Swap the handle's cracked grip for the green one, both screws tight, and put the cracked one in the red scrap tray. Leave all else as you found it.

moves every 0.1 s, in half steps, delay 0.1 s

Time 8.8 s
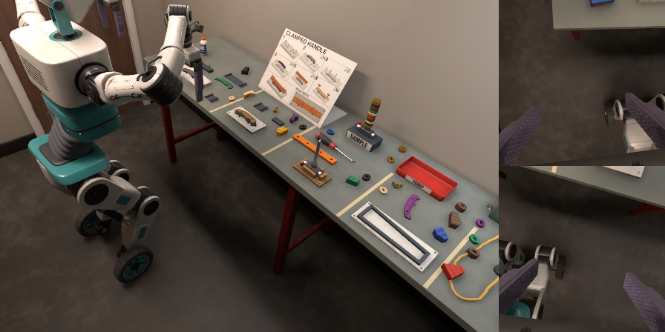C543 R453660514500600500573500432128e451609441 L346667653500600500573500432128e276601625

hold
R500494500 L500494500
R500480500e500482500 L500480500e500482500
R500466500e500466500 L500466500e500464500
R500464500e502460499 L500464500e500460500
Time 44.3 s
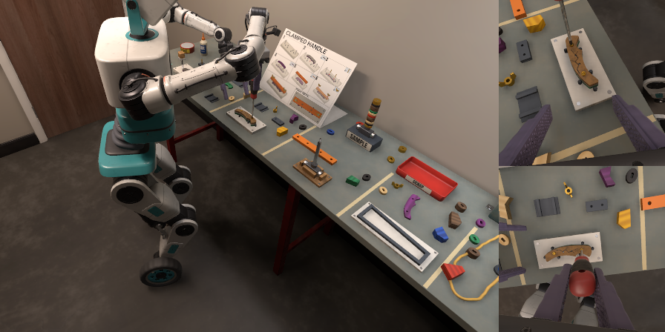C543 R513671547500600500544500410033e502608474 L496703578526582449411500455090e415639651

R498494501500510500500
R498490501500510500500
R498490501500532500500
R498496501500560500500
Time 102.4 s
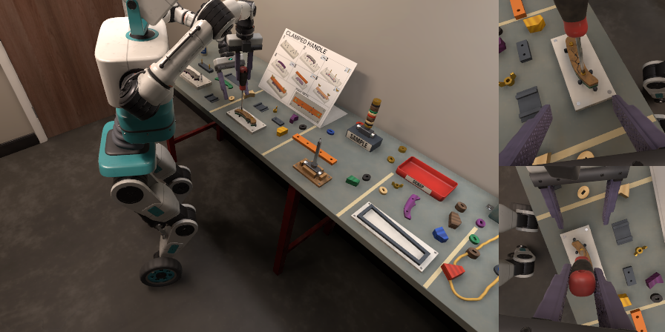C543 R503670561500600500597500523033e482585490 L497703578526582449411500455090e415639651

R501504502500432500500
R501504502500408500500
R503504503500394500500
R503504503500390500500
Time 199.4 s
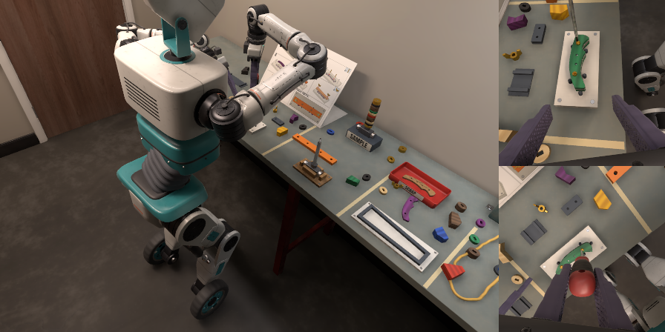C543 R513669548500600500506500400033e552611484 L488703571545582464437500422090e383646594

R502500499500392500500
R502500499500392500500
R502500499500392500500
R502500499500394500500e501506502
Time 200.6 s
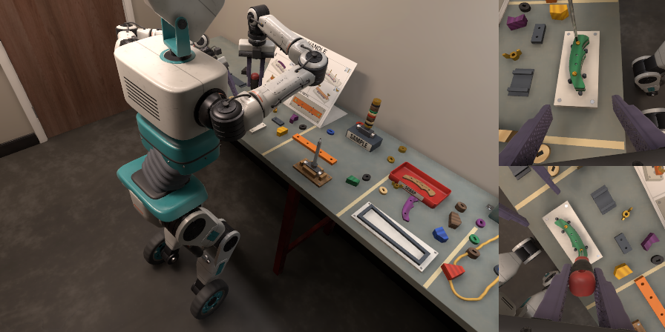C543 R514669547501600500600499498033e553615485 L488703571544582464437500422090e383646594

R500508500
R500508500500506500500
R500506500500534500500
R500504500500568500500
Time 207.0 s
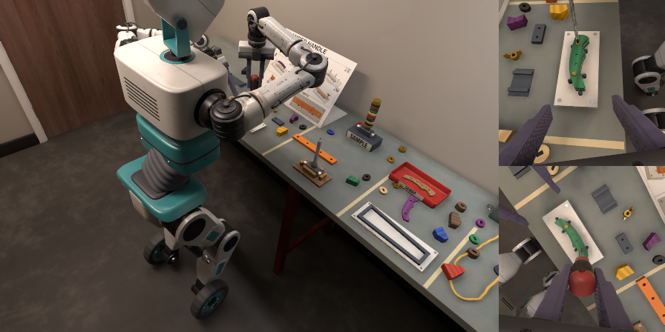C543 R514671547500600500600500495033e553617485 L488703571545582464437500422090e383646594

R498508501500582500500
R498508501500602500500
R498508501500608500500
R498508501500610500500
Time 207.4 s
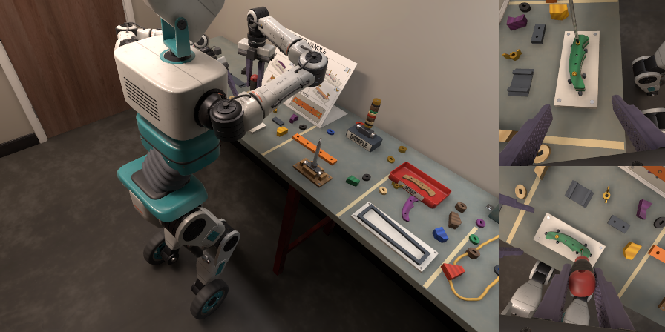C543 R514671547500600500582500443033e553616485 L488703571545582464437500422090e383646594

R500508503500610500500
R500508503500610500500e499486496
R501508502500610500500e499484496
R501508502500608500500e499486496
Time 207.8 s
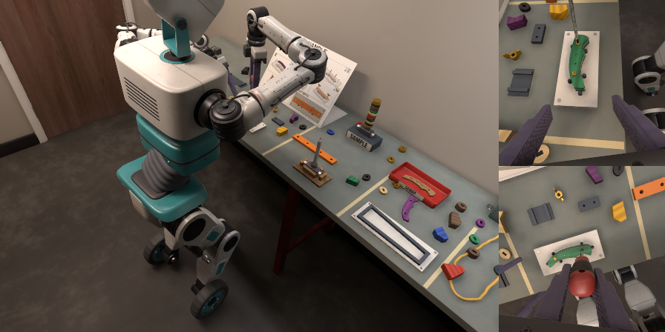C543 R513671548500600500514500401033e553613485 L488703571545582464437500422090e383646594

R501508502500608500500
R501508502500610500500
R501508502500610500500
R501508502500612500500
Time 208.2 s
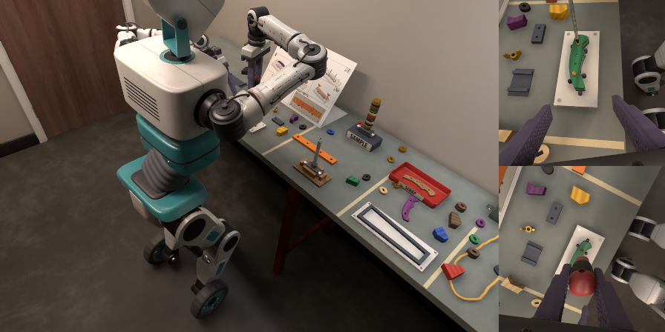C543 R514671548500600500430500429033e552609484 L488703571545582464437500422090e383646594

R501508502500612500500
R500508500500612500500
R500508500500612500500
R502508499500610500500
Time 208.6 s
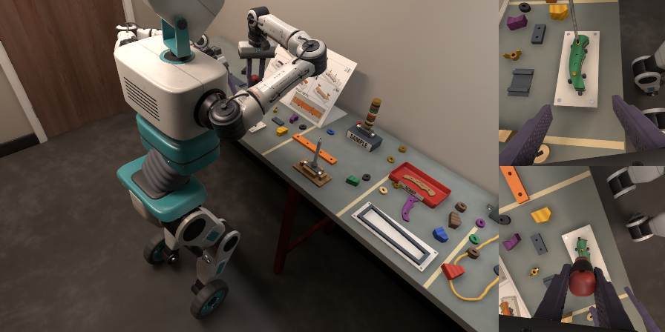C543 R514671548500600500400500493033e551606483 L488703571545582464437500422090e383646594

R503508500500596500500e495480497
R502508499500576500500
R500508500500546500500
hold
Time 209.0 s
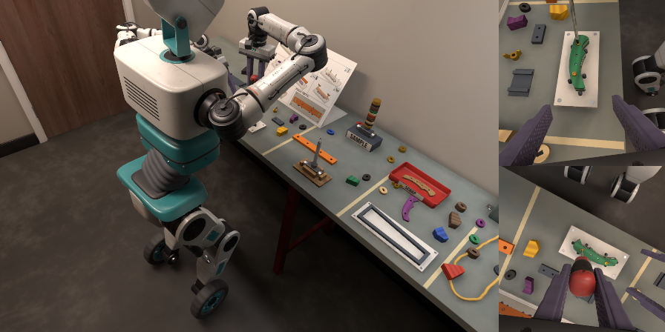C543 R514671548500600500419500559033e550602482 L488703571545582464437500422090e383646594

hold
R500504500500494500500
R500502500500482500500
R500500500500486500500
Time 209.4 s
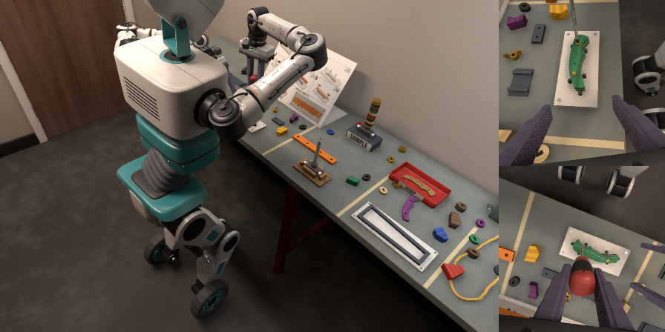C543 R514671548500600500418500557033e550602482 L488703571544582464437500422090e383646594

R500500500500494500500
R500498500
hold
R500496500
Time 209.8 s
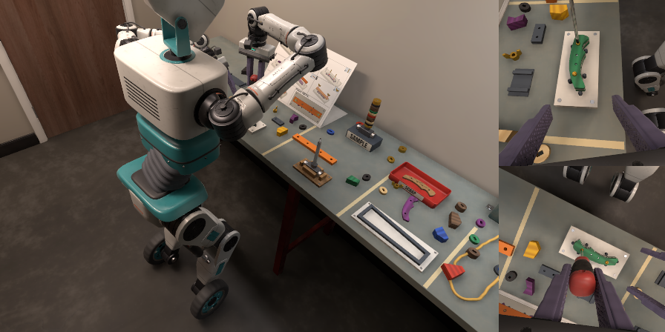C543 R514671548500600500415500553033e550603482 L488703571544582464437500422090e383646594

R500494500
R500492500
R500492500500496500500
R498496501500474500500
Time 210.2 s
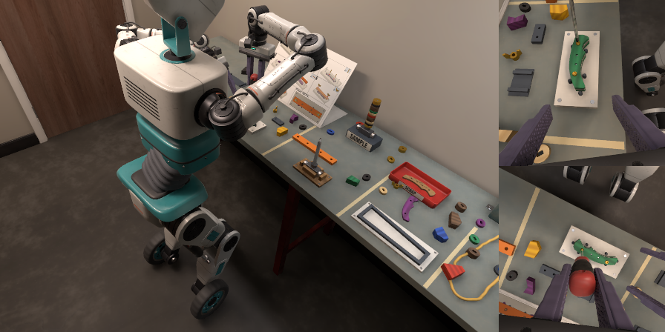C543 R514669548500600500415500553033e550602482 L488703571544582464437500422090e383646594

R497500503500446500500
R491496511500420500500
R481490521500404500500
R472490532500396500500
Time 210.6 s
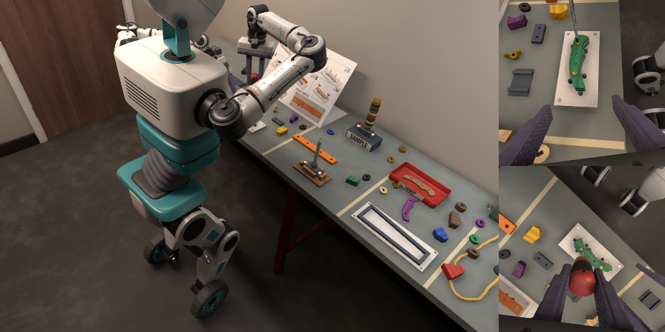C543 R513668550500600500400500509033e549605486 L488703571544582464437500422090e383646594

R466492540500394500500
R464496541500394500500
R466502537500394500500
R475504529501394502500
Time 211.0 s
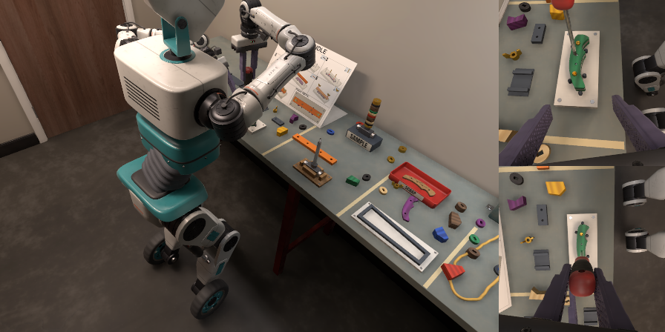C543 R506667557500600499419500442033e543607493 L488703571544582464437500422090e383646594

R483504520501398502500
R492504509502412499500
R497502503502432499500
R499500498500462500500
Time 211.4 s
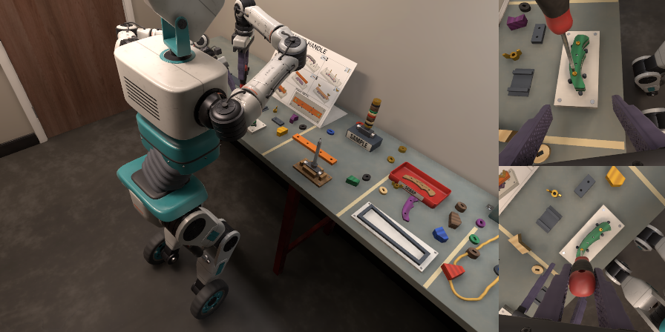C543 R502668562500600500487500401033e539611497 L488703571544582464437500422090e383646594

hold
hold
hold
R500502500500476500500
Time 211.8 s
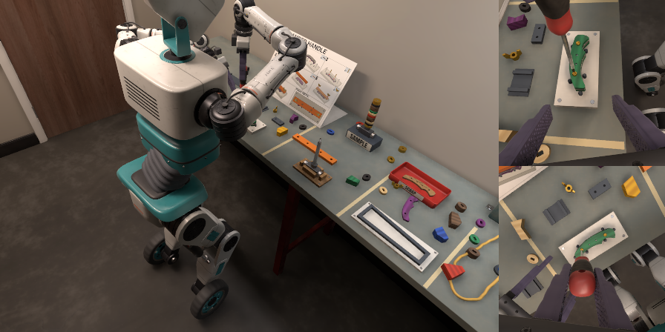C543 R502668562500600500497500400033e539611497 L488703571544582464437500422090e383646594

R500502500500448500500
R500502500500424500500
R502500499500410500500
R502500499500404500500
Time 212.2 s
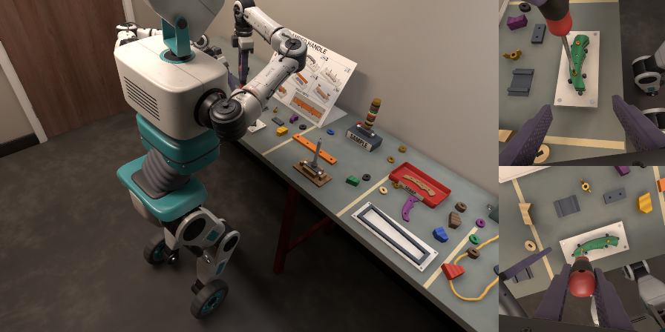C543 R502669562500600500532500405033e539613497 L488703571544582464437500422090e383646594

R502500499500404500500
R502500499499404498500
R502500499499406498500
R500500500500418500500
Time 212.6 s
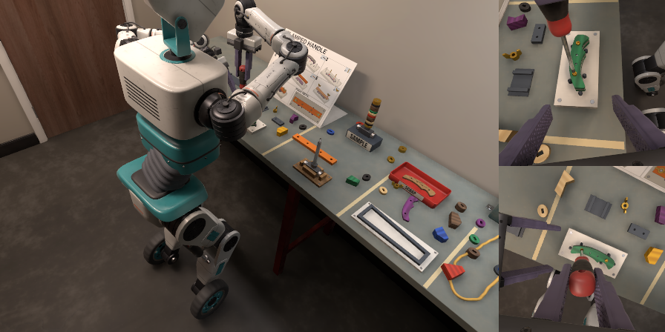C543 R502669561500600500587500451033e540615498 L488703571544582464437500422090e383646594

R500498500500438500500
R502498499500466500500
R500500500500488500500
hold
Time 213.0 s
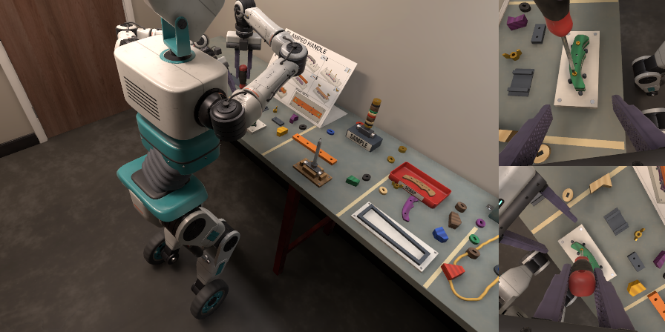C543 R502668561500600500600500497033e540616498 L488703571544582464437500422090e383646594

hold
R500504500
R500508500
R500510500
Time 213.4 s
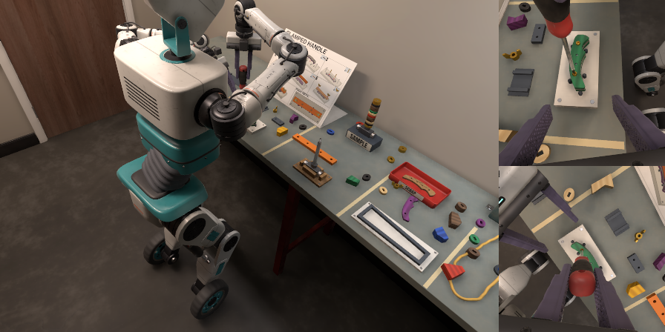C543 R502669561500600500600500497033e540616498 L488703571544582464437500422090e383646594

R500508500500506500500
R500506500500536500500
R500506500500568500500
R498506501500592500500
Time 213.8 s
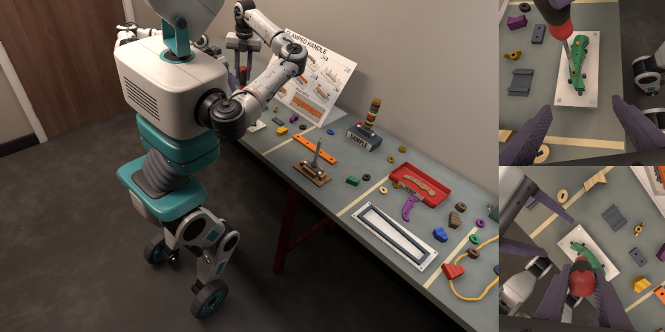C543 R502670561500600500598500478033e540616498 L488703571545582464437500422090e383646594

R498506501500606500500
R498504501500608500500e499486496
R498504501500608500500
R500504503500610500500
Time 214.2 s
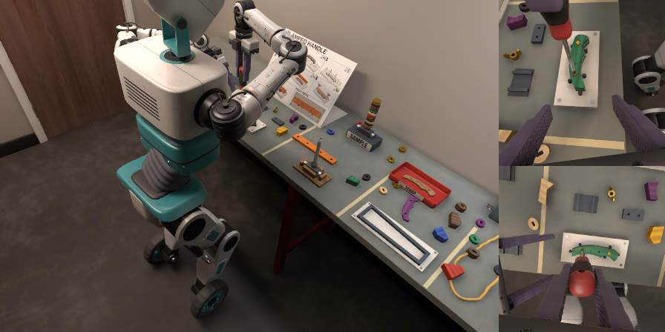C543 R502670561500600500554500416033e540614498 L488703571544582464437500422090e383646594

R500504503500610500500
R500504503500610500500
R501504502500610500500
R501504502500610500500
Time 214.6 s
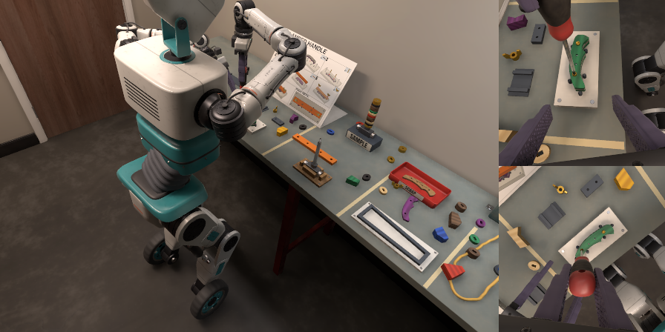C543 R502670562500600500464500407033e539611497 L488703571545582464437500422090e383646594

R501504502500610500500
R501504502500610500500
R501504502500610500500
R501504502500610500500
